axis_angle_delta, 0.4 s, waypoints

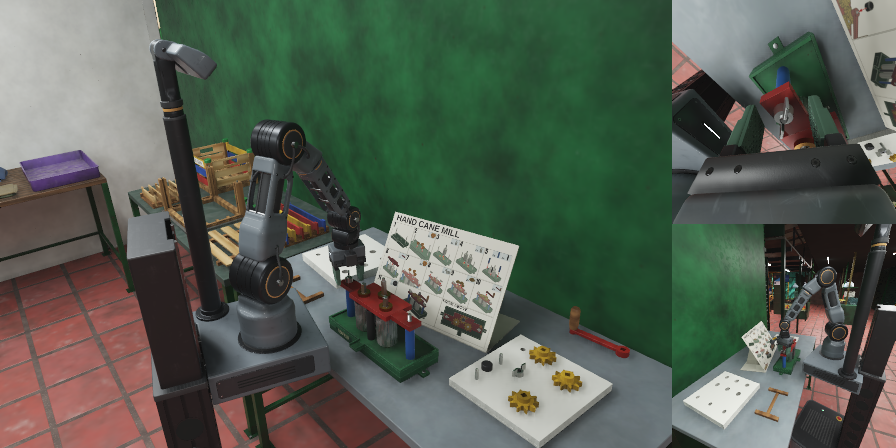R 333 163 166, 1 0 -100, 100 -8 1, 56. Base. Camera -99 -1101 918, 28 87 -40, 94 -33 -7

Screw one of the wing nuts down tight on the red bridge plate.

position: 0.0 0.0 0.0; rotation: -0.01 0.00 1.00 52.3
